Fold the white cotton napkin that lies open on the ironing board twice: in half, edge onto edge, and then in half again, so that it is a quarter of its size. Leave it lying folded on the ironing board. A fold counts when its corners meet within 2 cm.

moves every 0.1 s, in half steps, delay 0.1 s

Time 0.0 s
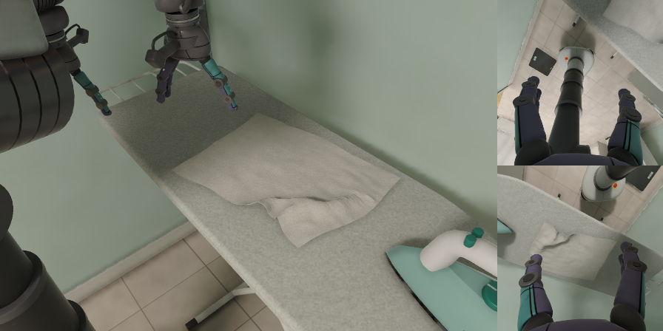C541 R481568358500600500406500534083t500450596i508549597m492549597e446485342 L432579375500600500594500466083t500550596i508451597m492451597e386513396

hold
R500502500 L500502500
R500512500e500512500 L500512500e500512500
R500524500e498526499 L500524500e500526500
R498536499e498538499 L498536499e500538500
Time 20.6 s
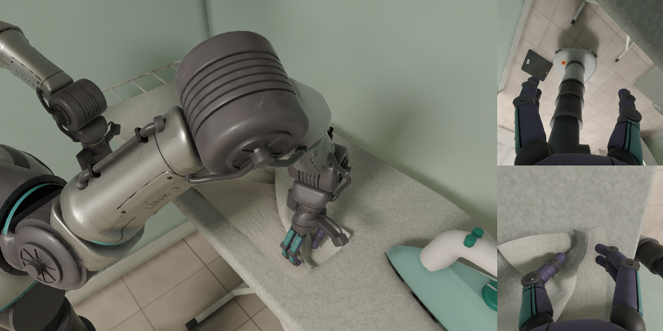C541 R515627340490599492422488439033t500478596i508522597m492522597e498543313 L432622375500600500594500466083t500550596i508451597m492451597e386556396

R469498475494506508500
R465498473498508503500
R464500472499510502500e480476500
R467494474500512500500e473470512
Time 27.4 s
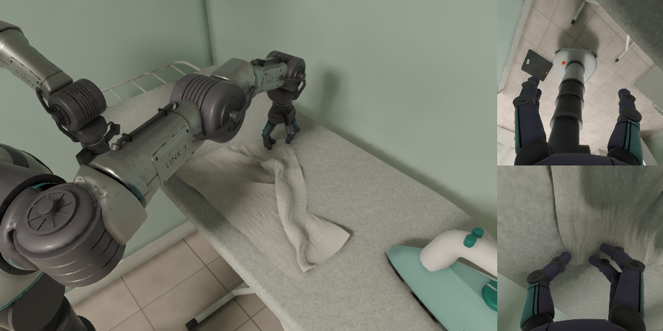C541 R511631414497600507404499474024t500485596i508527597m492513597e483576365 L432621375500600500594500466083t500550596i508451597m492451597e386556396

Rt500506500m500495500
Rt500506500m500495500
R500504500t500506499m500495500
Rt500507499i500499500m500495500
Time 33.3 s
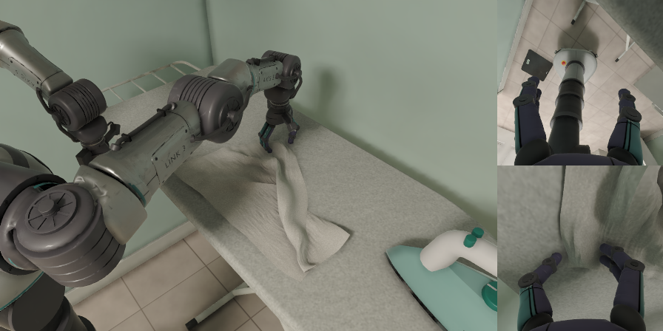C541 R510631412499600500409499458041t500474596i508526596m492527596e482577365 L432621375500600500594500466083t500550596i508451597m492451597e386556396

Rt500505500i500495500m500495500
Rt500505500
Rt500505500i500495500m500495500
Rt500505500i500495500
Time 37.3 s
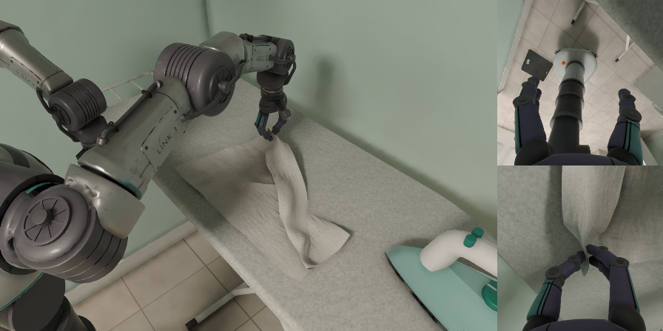C541 R506622410500600500409500458000t500502596i508511597m492514597e480564364 L432621375500600500594500466083t500550596i508451597m492451597e386556396

hold
hold
R484492495500498500500
R467482490500494500500
R448474485500492500500
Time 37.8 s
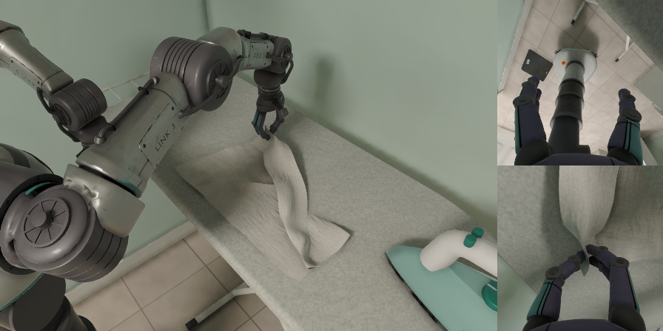C541 R504621410500600500410499457000t500502596i508511597m492514597e479562364 L432622375500600500594500466083t500550596i508451597m492451597e386556396

R434472481500490500500
R423478478500488500500
R422488476500486500500
R425502476500488500500
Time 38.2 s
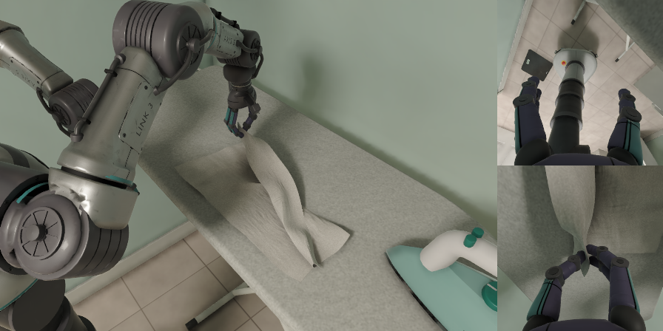C541 R488616405500600500414500449000t500502596i508511597m492514597e470547360 L432622375500600500594500466083t500550596i508451597m492451597e386556396

R427514476500488500500
R432522480500488500500
R440528483500490500500
R447534483500492500500
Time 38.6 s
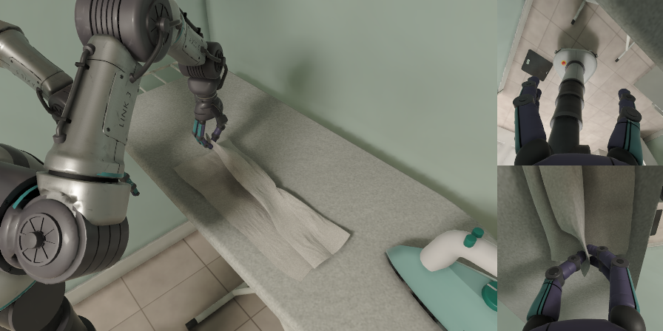C541 R475620401500600500418500442000t500502596i508511597m492514597e464543359 L432622375500600500594500466083t500550596i508451597m492451597e386556396

R453534486500494500500
R461530487500494500500
R471524492500494500500
R484514495
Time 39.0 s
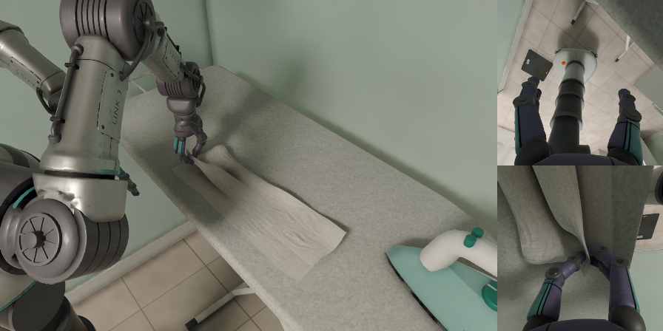C541 R466627398500600500421500438000t500502596i508511597m492514597e459543360 L432622375500600500594500466083t500550596i508451597m492451597e386556396

hold
hold
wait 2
R508500503
R515500504
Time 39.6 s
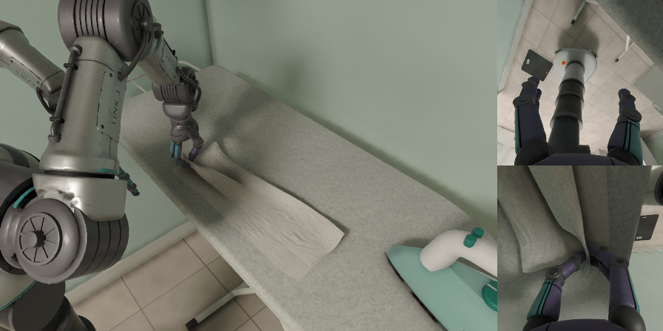C541 R465628398500600500422500438000t500502596i508511597m492514597e459544361 L432622375500600500594500466083t500550596i508451597m492451597e386556396

R518500504e503504502
R515498504
R509498502
hold
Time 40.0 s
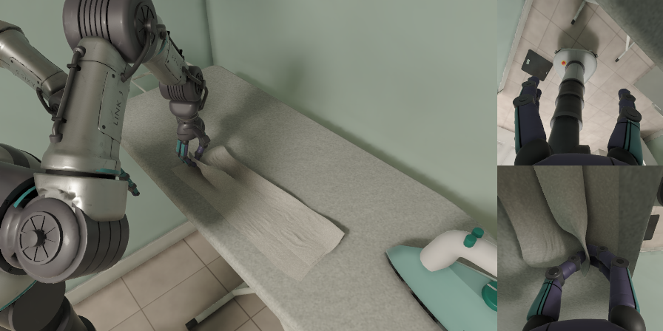C541 R468628399500600500422500438000t500502596i508511597m492514597e459544361 L432622375500600500594500466083t500550596i508451597m492451597e386556396

hold
R500500500
Rt500510494i500491497
Rt500501498i500496499m500497499
Rt500485501i500506500m500505500
Rt500474500i500513500m500511500
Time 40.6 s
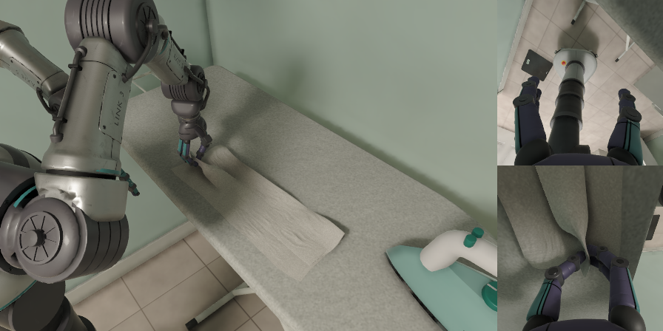C541 R468628399500600500422500438002t500499596i508511597m492514596e460545361 L432622375500600500594500466083t500550596i508451597m492451597e386556396

Rt500475500i500514500m500512500
Rm500508500
hold
hold
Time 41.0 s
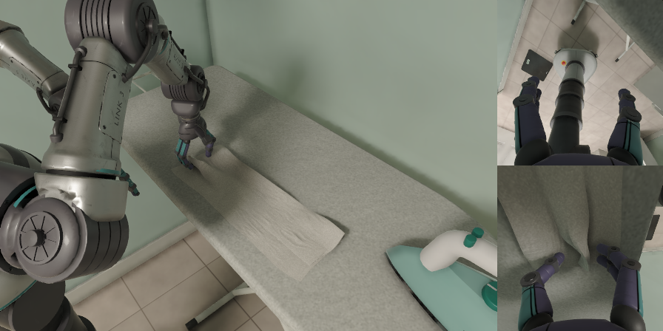C541 R468628399500600500422500438037t500475596i508524597m492524597e460545361 L432622375500600500594500466083t500550596i508451597m492451597e386556396

hold
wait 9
R498500493494500508500
R497502485488500516500
R496502482486500517500
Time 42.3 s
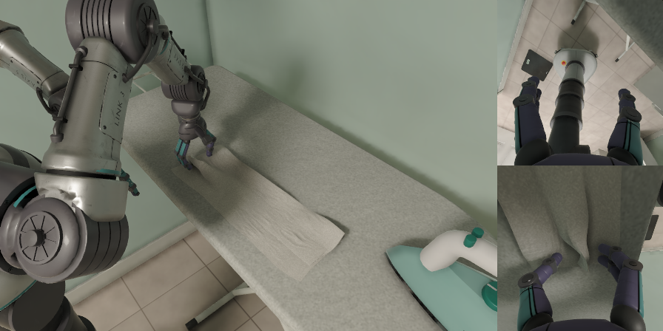C541 R468628399498600498422498438040t500474596i508525597m492525597e461545361 L432622375500600500594500466083t500550596i508451597m492451597e386556396

R493500479486500517500
R489498479488500516500
R487496477490500513500
R486496476491500511500
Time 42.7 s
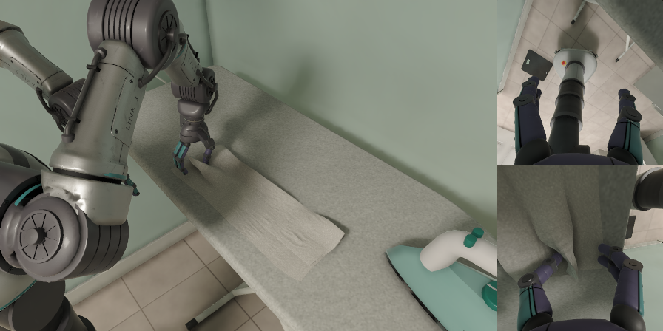C541 R466628394486598489423482439040t500474596i508525597m492525597e466546361 L432622375500600500594500466083t500550596i508451597m492451597e386556396

R486498476493500509500
R485500478
R483500479
R484502482
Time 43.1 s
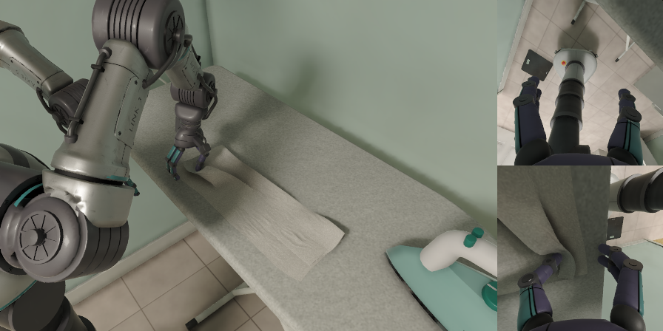C541 R463628389479596484424474440040t500474596i508525597m492525597e468545359 L432622375500600500594500466083t500550596i508451597m492451597e386556396

R484502485
R490500490
hold
hold
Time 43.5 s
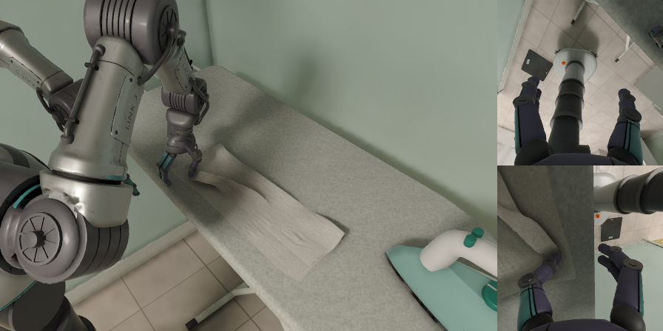C541 R460628386480597484424474440040t500474596i508525597m492525597e466543358 L432622375500600500594500466083t500550596i508451597m492451597e386556396

R500500500
R500498500
R500486503500504500500
R502474507500508500500
R507464511500514500500
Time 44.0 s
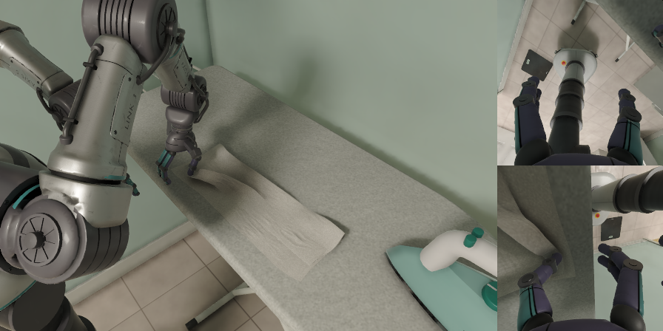C541 R460625387479597484423474442040t500474596i508525597m492525597e466542357 L432622375500600500594500466083t500550596i508451597m492451597e386556396

R514462511500516500500
R527472514500522500500
R540484517500528500500
R546494513500530500500
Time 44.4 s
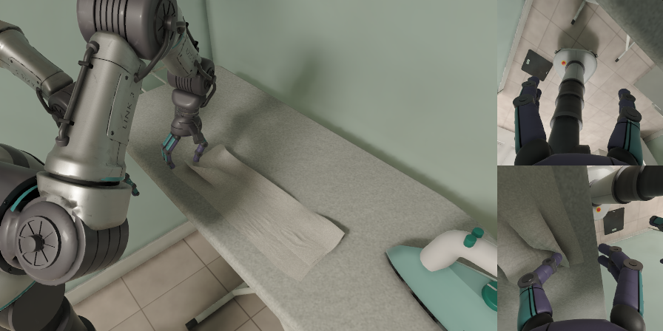C541 R465620389477597487416474453040t500474596i508525597m492525597e467540355 L432622375500600500594500466083t500550596i508451597m492451597e386556396

R547502509500530500500e516508502
R540514501500530500500
R532522495500528500500
R526522490500522500500
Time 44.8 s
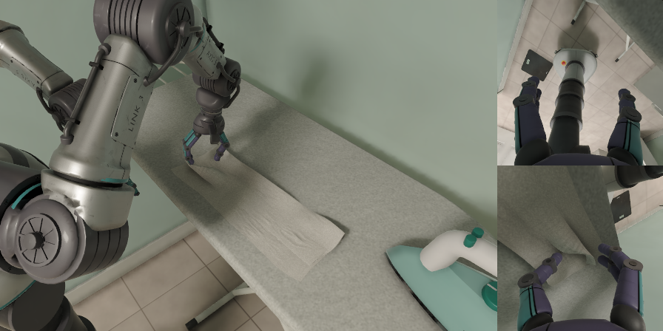C541 R474621391475597493407474473040t500474596i508525597m492525597e471541355 L432622375500600500594500466083t500550596i508451597m492451597e386555396

R519518489500516500500
R509512495500510500500
R502504497
hold
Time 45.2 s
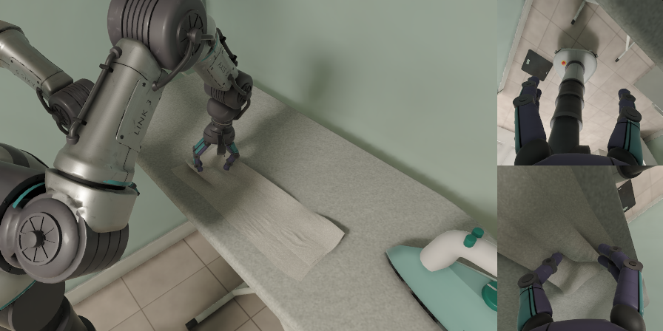C541 R477625389474596495405474483040t500474596i508525597m492525597e474543355 L432622375500600500594500466083t500550596i508451597m492451597e386556396

hold
R501496506499510494500t500498500i500502500m500502500
R501492511501520488500t500495500i500505500m500506500
R503488512501528486500t500492500i500509500m500509500
R504488514500530484500t500490500i500511500m500511500
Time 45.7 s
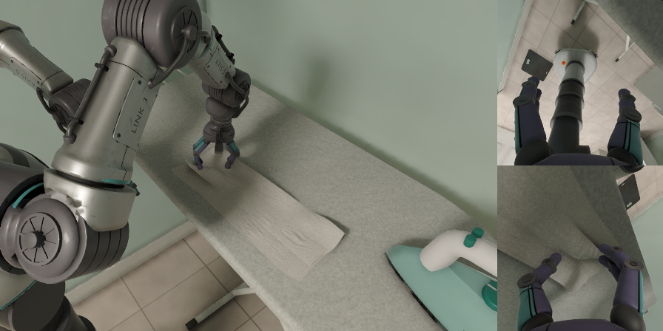C541 R477624391479598498403479492046t500471596i508528597m492528597e471542355 L432622375500600500594500466083t500550596i508451597m492451597e386556396

R505488517500532484500t500489500i500511500m500511500
R506492518501532483500
R511498521500530484500
R514504524497530485500
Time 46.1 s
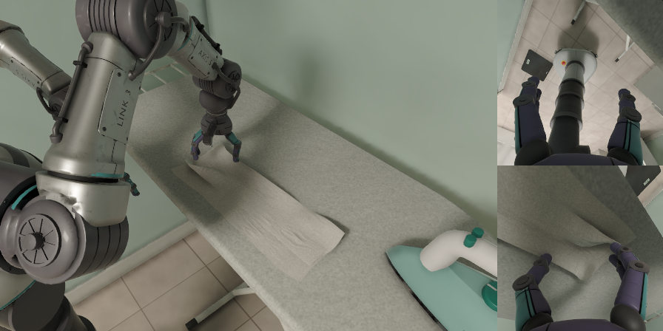C541 R479622394489599501401489513067t500460596i508539597m492539597e465541357 L432622375500600500594500466083t500550596i508451597m492451597e386556396

R516510525497532485500
R514512521496530482500
R505516509495520478500
R497520498491508475500
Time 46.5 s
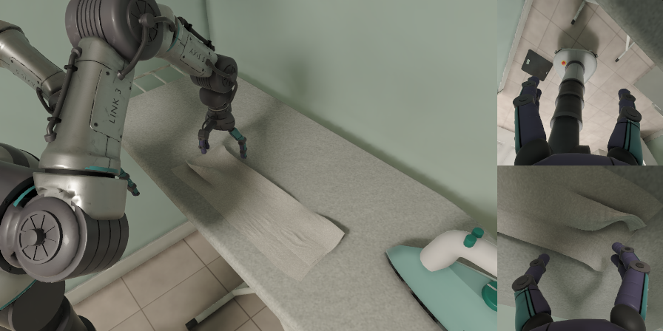C541 R482624399501600499406502535070t500459596i508540597m492540597e459545362 L432622375500600500594500466083t500550596i508451597m492451597e386556396

R488518486492500484500e478506505
R483514479e501492493
R483508476500498503500e511484489
R481506475503498505500e513482487
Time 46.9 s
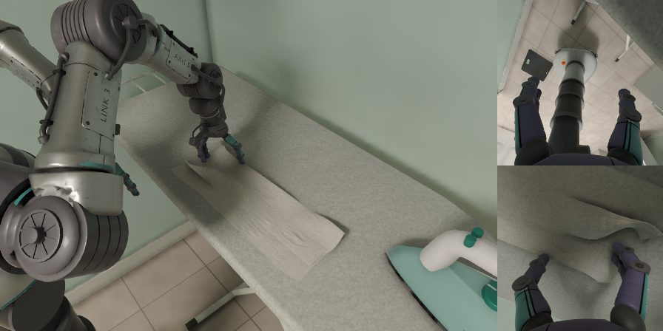C541 R480628396513599495408514537070t500459596i508540597m492540597e455546363 L432622375500600500594500466083t500550596i508451597m492451597e386556396

R481504475503500505500
R481504475502500507500
R483504476
R486504479502500504500
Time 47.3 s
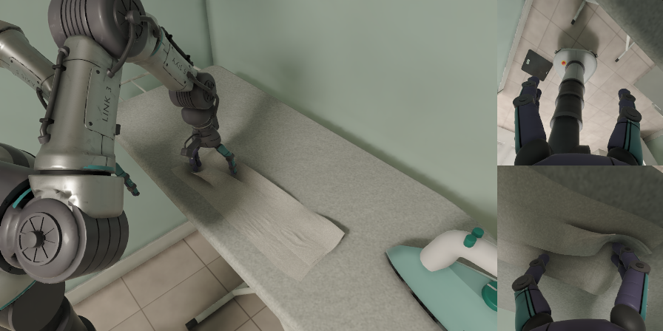C541 R476628391509600497407510537070t500459596i508540597m492540597e456543361 L432622375500600500594500466083t500550596i508451597m492451597e386556396

R491500488
hold
hold
hold
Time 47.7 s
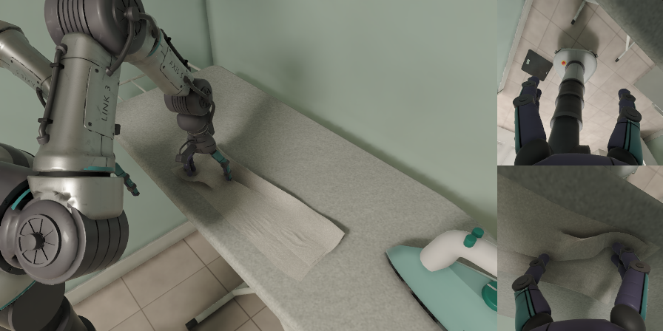C541 R474629389507600498407508537070t500459596i508540597m492540597e456542360 L432622375500600500594500466083t500550596i508451597m492451597e386556396

R500500503498490499500
R501498506498480496500
R501496508498474493500
R503496510499472492500
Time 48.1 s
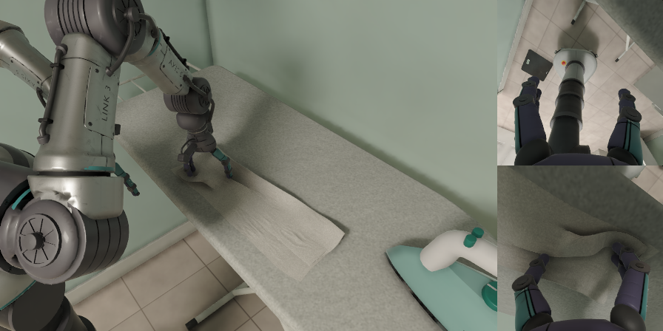C541 R475629390509600497404510528070t500459596i508540597m492540597e456542360 L432622375500600500594500466083t500550596i508451597m492451597e386556396

R502498507498474493500
R501498506498478493500
hold
hold
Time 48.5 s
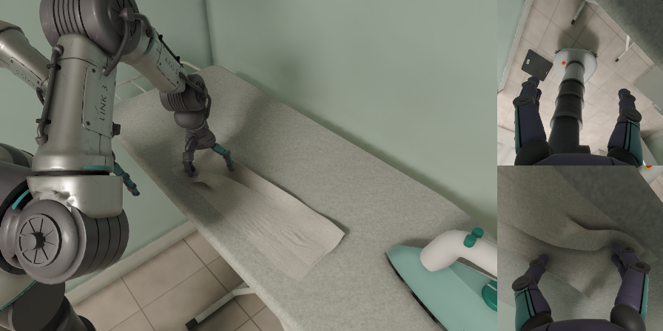C541 R475628391515599498402515510070t500459596i508540597m492540597e454542360 L432622375500600500594500466083t500550596i508451597m492451597e386556396

hold
R499500502500496503500t500503500i500499500m500498500
R496500502499494504500t500506500i500495500m500495500
R494502501499494504500t500509500i500492500m500491500
R494502501500494503500t500510500i500490500m500489500
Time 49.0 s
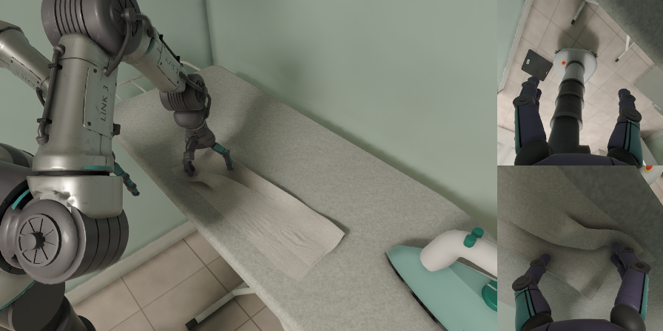C541 R475628392514599498401514508066t500461596i508539597m492538597e455542360 L432622375500600500594500466083t500550596i508451597m492451597e386556396

R494502501502494504500t500508500i500489500m500489500
R493500502501494506500t500506500i500490500m500495500
R493500502499492504500t500504500i500495500m500495500
R494502501500492503500t500505500i500496500m500496500
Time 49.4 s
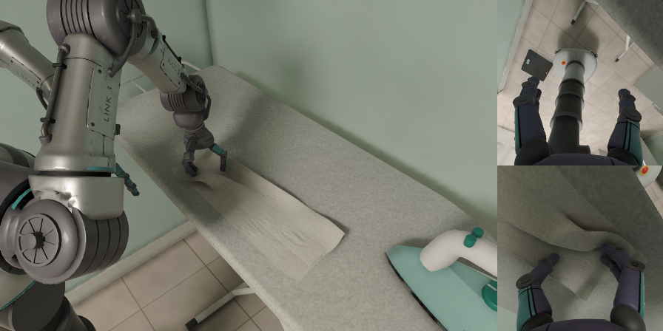C541 R473629392510599499401510503043t500472596i508526597m492527597e457542360 L432622375500600500594500466083t500550596i508451597m492451597e386556396

R494502501502494504500i500492499m500491499
R494502501501494506500t500501500i500499500m500499500
R493502502499494504500t500503500i500498500m500498500
R494502501499496504500t500501500i500502500m500502500
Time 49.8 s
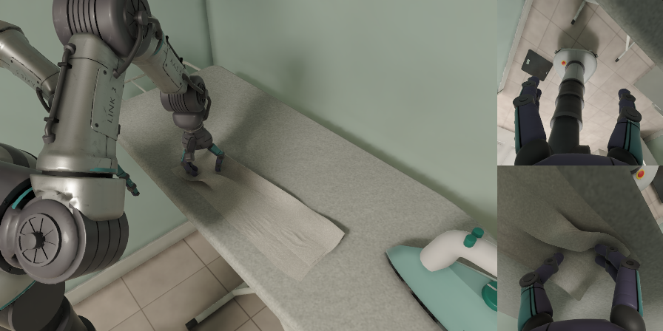C541 R472629392507600500400507498035t500475596i508521597m492522596e459542360 L432622375500600500594500466083t500550596i508451597m492451597e386556396

R497502498501508508500m500501500
R501502496500520513500
R502500494500528510500
R499500494500532503500
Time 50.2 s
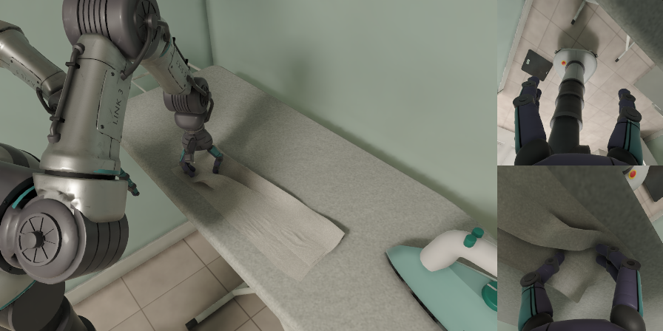C541 R471630392501600500400501504035t500477596i508522597m492523597e461543359 L432622375500600500594500466083t500550596i508451597m492451597e386556396

R498498493500534497500
R498498493497534490500
R497496495495534483500
R494494495493532477500
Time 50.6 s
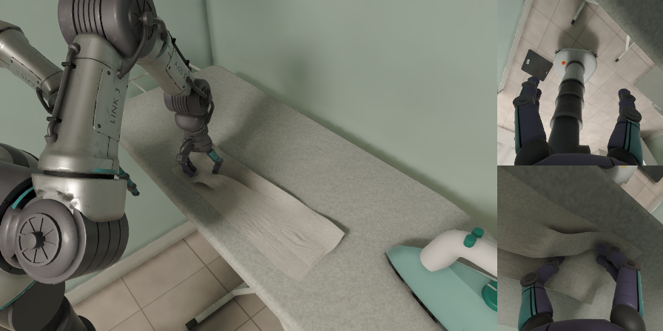C541 R471630390504600498405505531035t500477596i508523597m492523597e455542360 L432622375500600500594500466083t500550596i508451597m492451597e386556396

R492494497490532474500e445510508
R492494497487532474500e458514508
R495496496486528479500e468516508
R497496498488524483500
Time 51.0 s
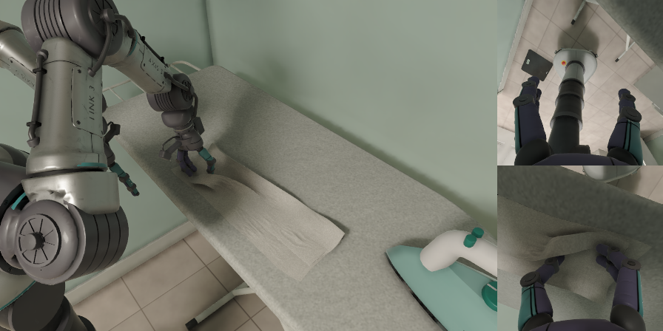C541 R470629390519598489415522549035t500477596i508523597m492523597e447544362 L432622375500600500594500466083t500550596i508451597m492451597e386556396

R497498498495514491500e491508505
hold
R500500500500500500500
hold
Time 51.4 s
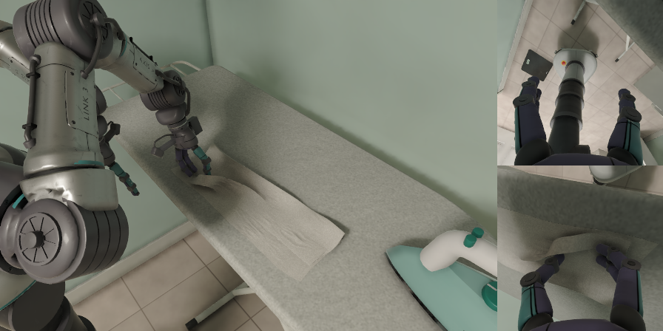C541 R469628389525595482423531556035t500477596i508523597m492523597e444546363 L432621375500600500594500466083t500550596i508451597m492451597e386556396

hold
R501496498507500508500
R502494497514500518500e548474484
R502492497517498526500
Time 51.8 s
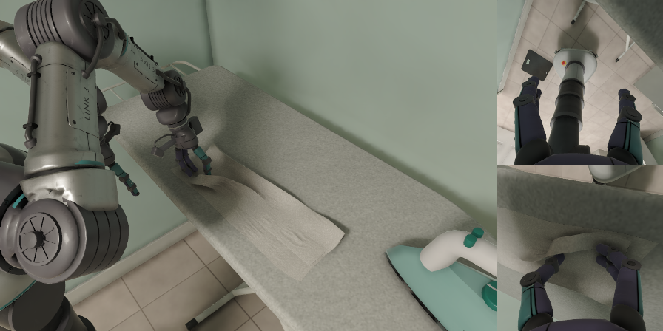C541 R470628389523596483423529557035t500477596i508523597m492523597e445545362 L432622375500600500594500466083t500550596i508451597m492451597e386556396

R500492497519496528500
R500492497522498527500
R502492497521498529500
R502494497517492526500
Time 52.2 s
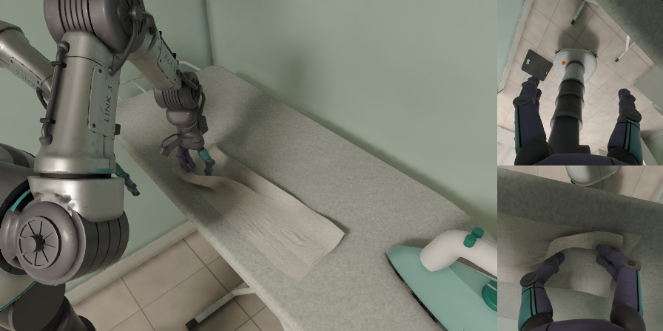C541 R469626389501600499419501558035t500477596i508523597m492523597e463539356 L432622375500600500594500466083t500550596i508451597m492451597e386556396

R501494496514486524500
R499496494511480521500
R499496492508472519500
R499496492505468517500
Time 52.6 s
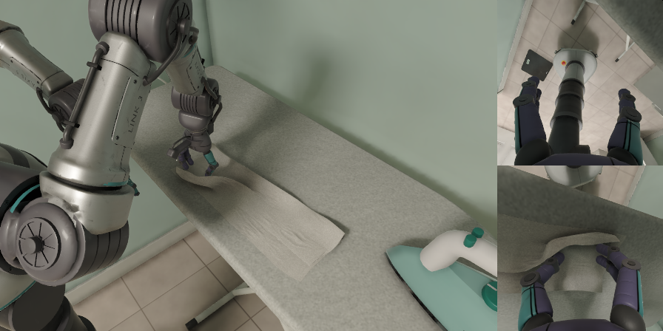C541 R469625388485599508415483549035t500477596i508523597m492523597e473539351 L432622375500600500594500466083t500550596i508451597m492451597e386556396

R499496492506468515500
R501498493506470515500
R499496494506470515500
R498496493504468514500
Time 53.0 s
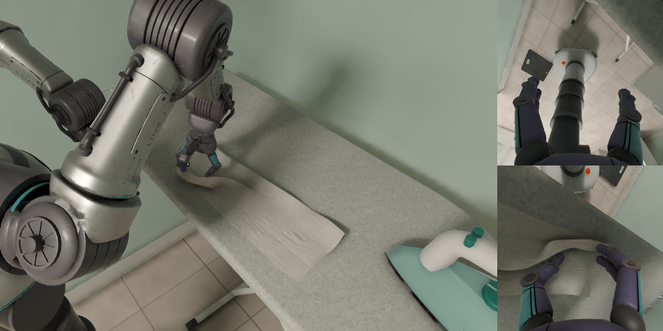C541 R469625387472596507408471528035t500477596i508523597m492523597e483542347 L432622375500600500594500466083t500550596i508451597m492451597e386556396

R496498492503468512500
R497498490502466507500
R497498490500466503500
R497498490500464500500
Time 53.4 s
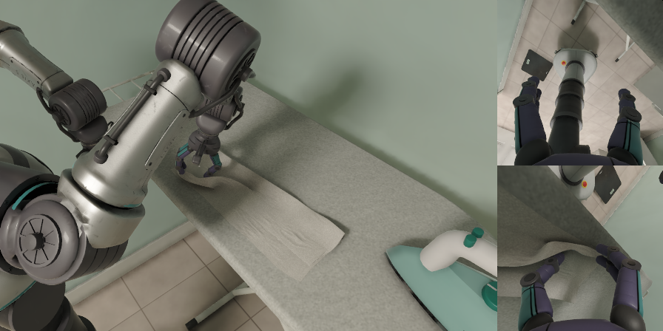C541 R469624385463593502407463504035t500477596i508523597m492523597e489545345 L432622375500600500594500466083t500550596i508451597m492451597e386556396

R497500490500464500500
R497500490500466500500
R496500489500466500500
R493500487500464500500
